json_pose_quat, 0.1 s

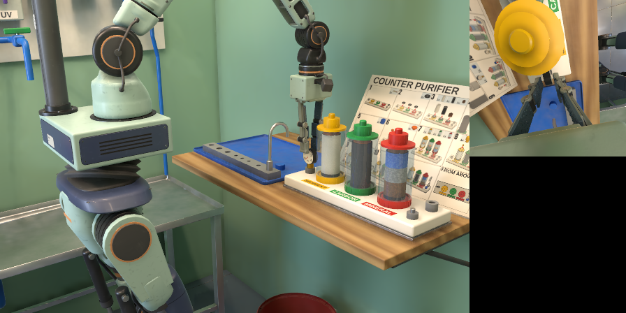R 484 -130 114, -1 0 -100, -100 -2 1, 27. Base. Camera -385 -1095 479, 52 80 -29, 83 -56 -3
{"arm": {"position": [0.484, -0.130, 0.114], "rotation": [0.002, 0.716, -0.699, -0.003], "gripper": 0.027}, "base": [0.000, 0.000, 0.000]}

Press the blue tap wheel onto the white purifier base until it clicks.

{"arm": {"position": [0.486, -0.120, 0.160], "rotation": [0.002, 0.771, -0.637, -0.002]}}
